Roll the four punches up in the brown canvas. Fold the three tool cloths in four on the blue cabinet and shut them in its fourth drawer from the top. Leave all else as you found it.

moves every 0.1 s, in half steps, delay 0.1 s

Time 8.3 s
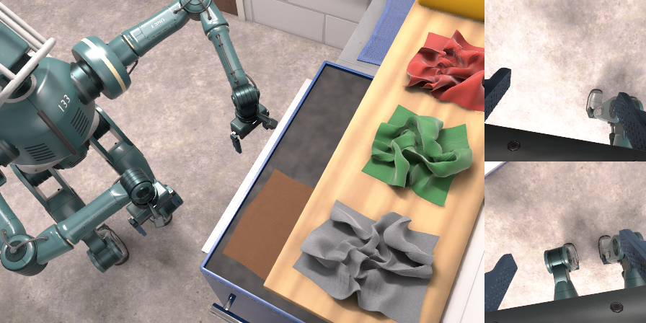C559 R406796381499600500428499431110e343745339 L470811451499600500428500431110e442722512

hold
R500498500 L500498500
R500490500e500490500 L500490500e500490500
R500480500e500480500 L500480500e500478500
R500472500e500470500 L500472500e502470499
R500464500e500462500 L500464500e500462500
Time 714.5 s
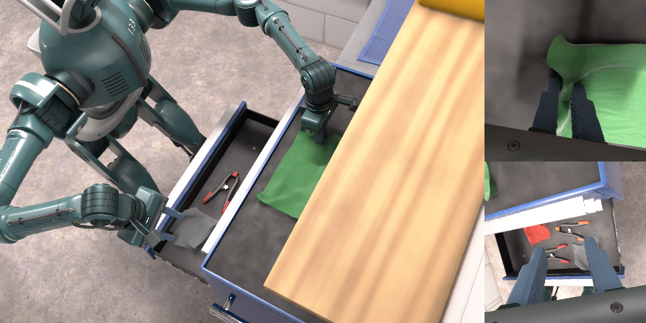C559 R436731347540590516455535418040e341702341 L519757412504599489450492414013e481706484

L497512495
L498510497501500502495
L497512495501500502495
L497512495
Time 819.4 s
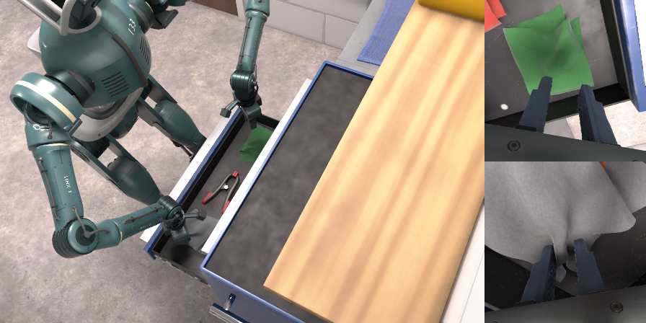C559 R411853388500600500534500406021e371747349 L468822474500600500453500588029e484729537

hold
R497506499501500502494
hold
hold
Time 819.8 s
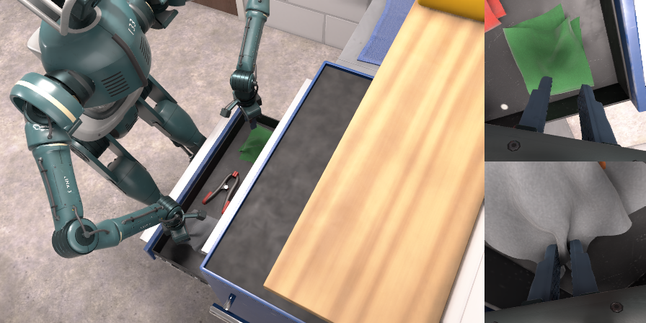C559 R411853388500600500534500406013e371747349 L468822474500600500453500588029e484729537

R497506499498500501500
R500500500500500500500
hold
hold
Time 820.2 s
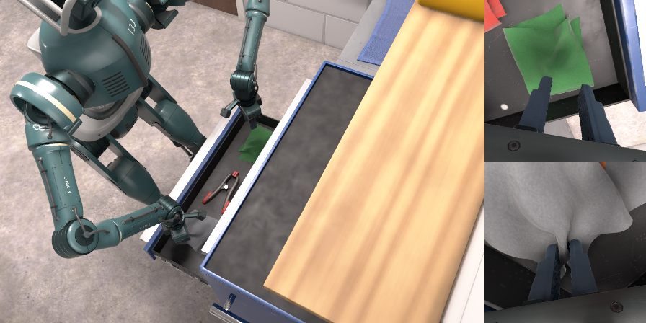C559 R411852388500600500534500406012e371747349 L468822474500600500453500588029e484729537

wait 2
R500498500
R500494500500500500504
R500488500
R500480500500502500504
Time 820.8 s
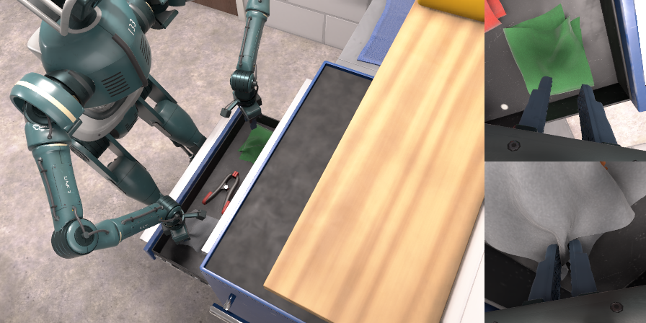C559 R411851388500600500534500406016e370747348 L468822474500600500453500588029e484729537

R500472500
R502468499498498501504
R502462496496494498500
R501458495494490497505
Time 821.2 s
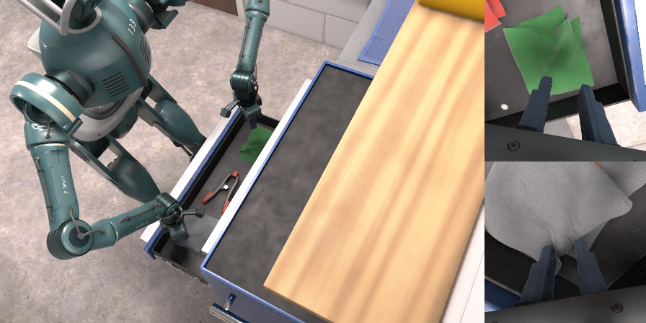C559 R412845388500600499535499406023e368743346 L468822474500600500453500588029e484729537

R503454489490484494500
R506452483487480494505
R506446475486478492500e489462485
R505442469486478492505
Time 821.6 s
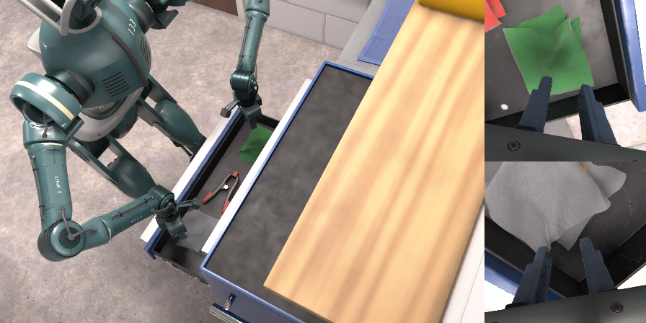C559 R412834385506599492546490412033e366736343 L468822474500600500453500588029e484729537

R507438464487480494500
R507438461487480494500
R508448465490484494500
R506462475493488495500
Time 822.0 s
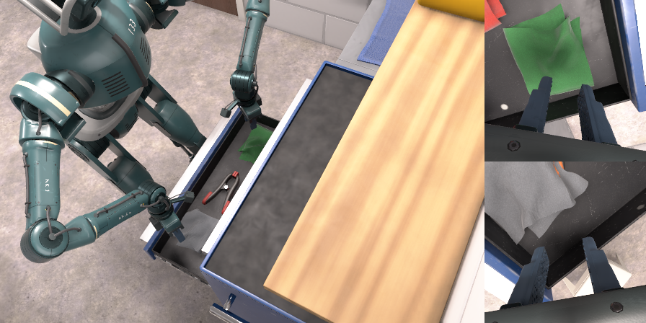C559 R414820377513598483559478422038e359728340 L468822474500600500453500588029e484729537

R504480486
R500494496498498501503
R500500500500500500500
hold
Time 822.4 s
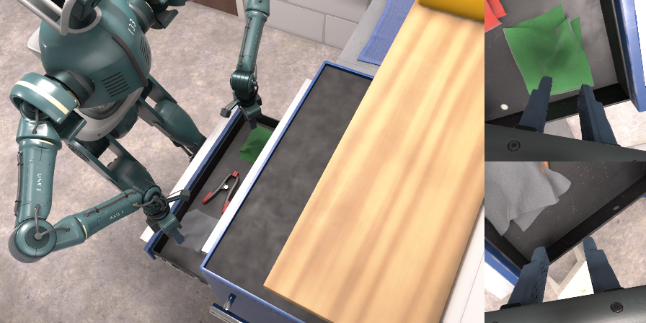C559 R414817374516597481562476425041e357726340 L468822474500600500453500588029e484729537

hold
hold
R497518506502496503495
R496538514507490508486
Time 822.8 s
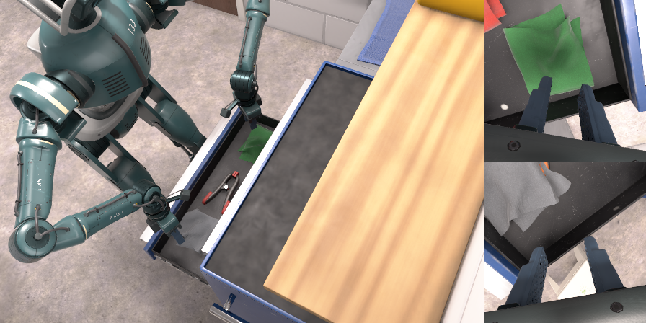C559 R414818375515597482563477426041e358727340 L468822474500600500453500588029e484729537

R494554517512484512500
R491564521513480514486
R491566524514478515500e538524510
R490562522514478515492e543516510
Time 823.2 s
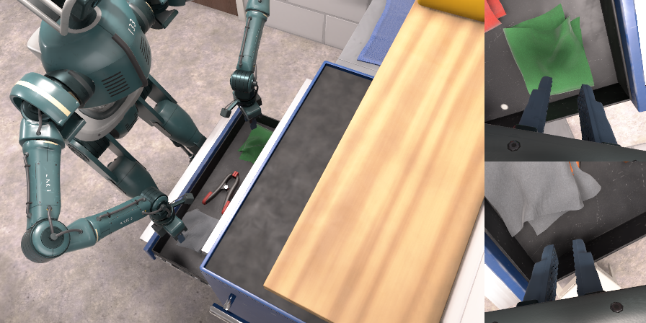C559 R412832380507600493574490434017e365732342 L468822474500600500453500588029e484729537

R492554514512482512500e534518510
R493548511509486508500
R493544508506492506500
R495542507501496502490
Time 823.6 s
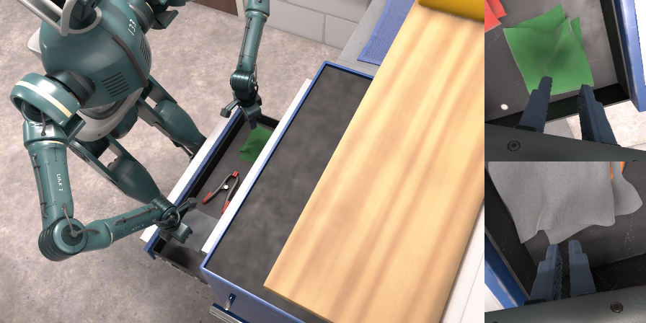C559 R411843382500600500581500442010e371736344 L468822474500600500453500588029e484729537

R496536505
R498530504
R498522501
R500514500
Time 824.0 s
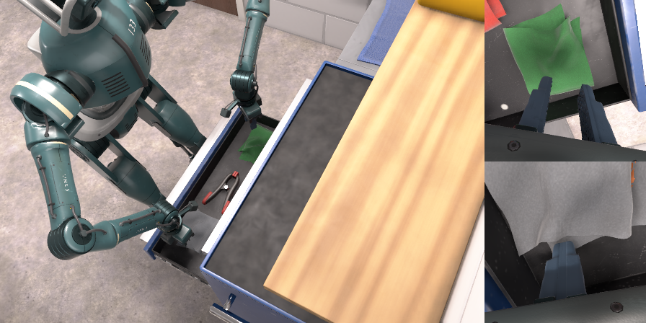C559 R410850383500600500582500443000e372741346 L468822474500600500453500588029e484729537

R500508500
hold
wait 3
R500502500
R500504500
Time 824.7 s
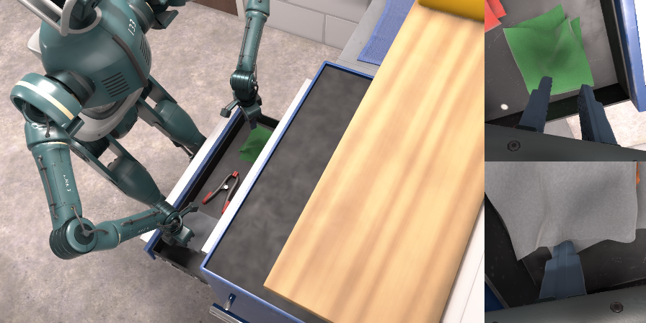C559 R410851383500600500582500443000e372742347 L468822474500600500453500588029e484729537

R500506500
R502508499
R500508500
R500508500
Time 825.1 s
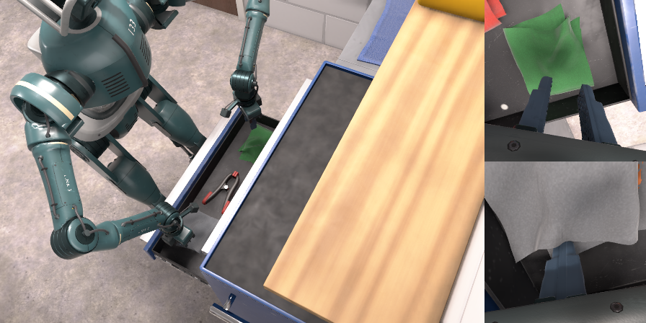C559 R411852383500600500582500442000e373743347 L468822474500600500453500588029e484729537

R500508500
R500500500
hold
hold
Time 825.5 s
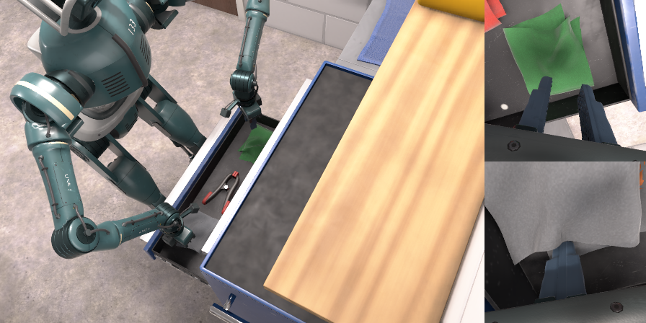C559 R411853383500600500582500442000e373743347 L468822474500600500453500588029e484729537

hold
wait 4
R498502501501502502500
R497502502
R495500503
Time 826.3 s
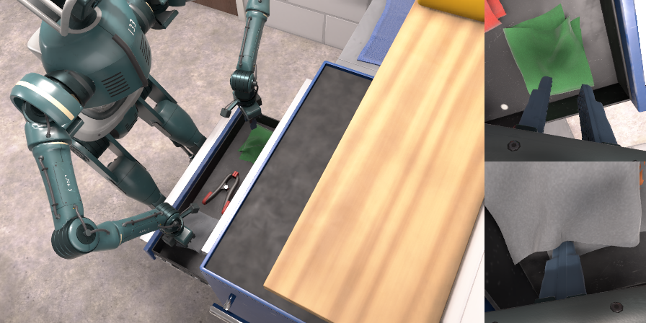C559 R410853383500600500581500442000e373743347 L468822474500600500453500588029e484729537

R493502504
R492502507
R492502507
R491502505
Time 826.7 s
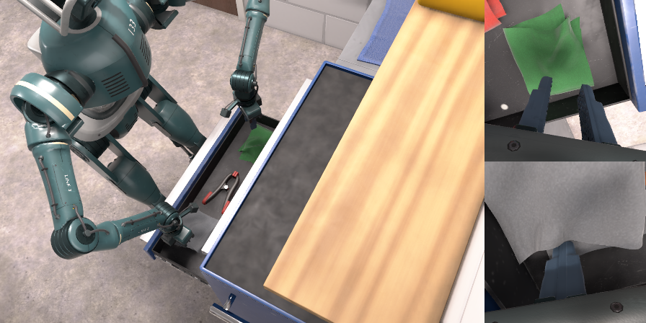C559 R409853384499600500581501442000e372743347 L468822474500600500453500588029e484729537

R493500504
R493502504
R493502504
R492500507
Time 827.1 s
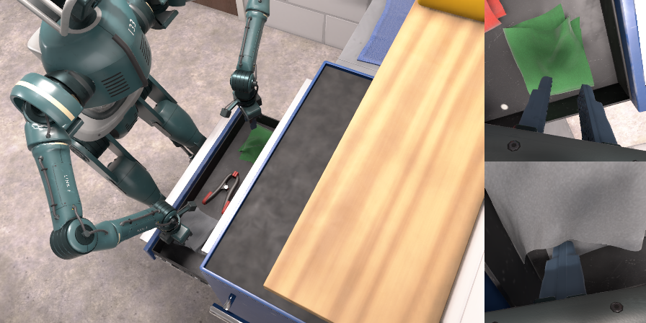C559 R408853385500600500581500442000e371744347 L468822474500600500453500588029e484729537

R492502507
R494502506
R495500503
R497502502
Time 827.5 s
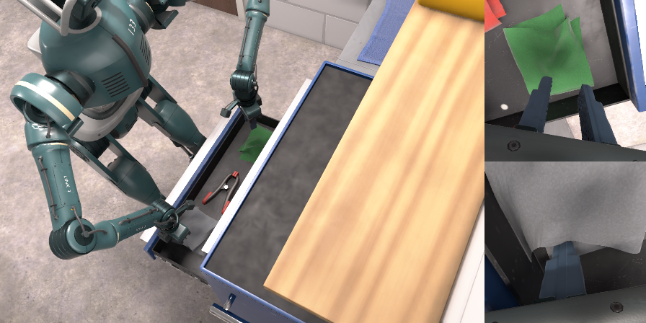C559 R406853387499600500581501442000e371744347 L468822474500600500453500588029e484729537

R498502501
hold
hold
R500498500
R500494500502498499500
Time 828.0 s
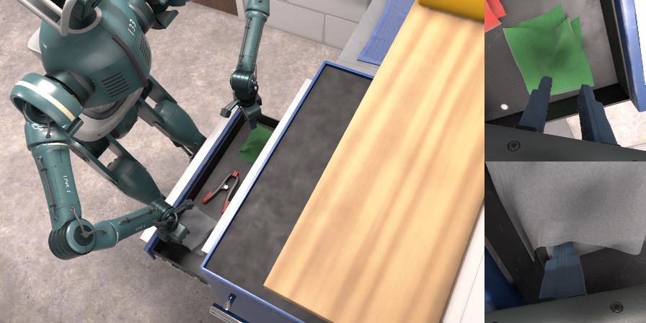C559 R406852387499600500581501442000e371744347 L468822474500600500453500588029e484729537

R501488497
R501480497499498498510
R502470496499500498508
R505462493500500500511
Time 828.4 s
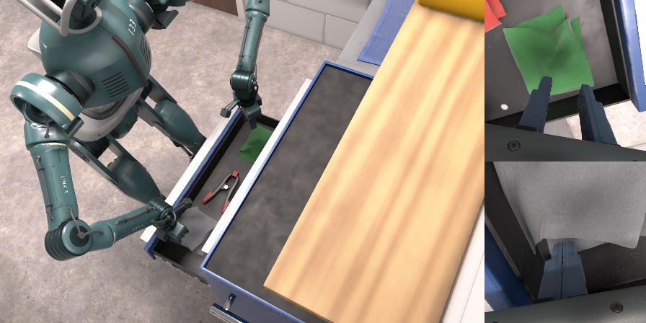C559 R406847386501600500582500443007e369741345 L468822474500600500453500588029e484729537

R506456490
R506452487499500498509
R510450485493504492500
R514446480486506487508
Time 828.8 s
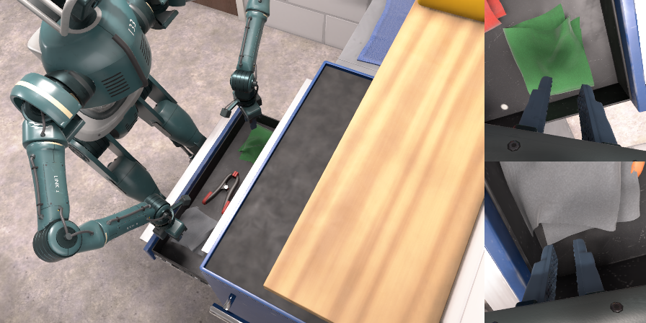C559 R408836383504600497581495441024e365735343 L468822474500600500453500588029e484729537

R518442476481508483500e478474490
R521442472479508480509
R523440468479508480500
R527436466480508482505
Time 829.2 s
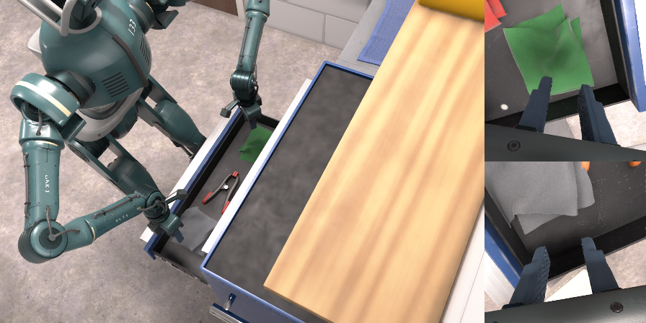C559 R412824377516597483576476439036e359730341 L468822474500600500453500588029e484729537

R522442471484508484500
R519454477487506486500
R513474486492502493500
R505490493
